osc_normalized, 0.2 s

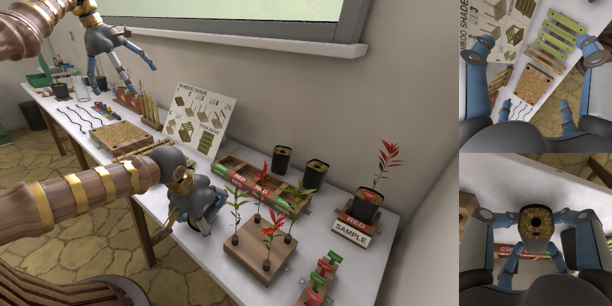R 468 -263 48, 42 12 -90, 42 85 31, 82, tips 0 -52 178, 52 2 178, 1 49 177, -49 -1 177. L 519 203 367, 32 -3 -95, -31 -95 -8, 195, tips 0 110 179, 110 0 179, 0 -110 179, -110 0 179. Base. Camera 157 -636 561, 64 56 -53, 67 -74 2

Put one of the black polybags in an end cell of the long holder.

[0.000, 0.001, 0.092, 0.000, 0.000, 0.000, 0.33, 0.000, 0.000, 0.000, 0.000, 0.000, 0.000, 0.000, 0.000, 0.000, 0.000, 0.000, 0.000, 0.000, 0.000, 0.000, 0.000, 0.000, 0.000, -1.00, 0.000, 0.000, 0.000, 0.000, 0.000, 0.000, 0.000, 0.000, 0.000, 0.000, 0.000, 0.000, 0.000, 0.000, 0.000]
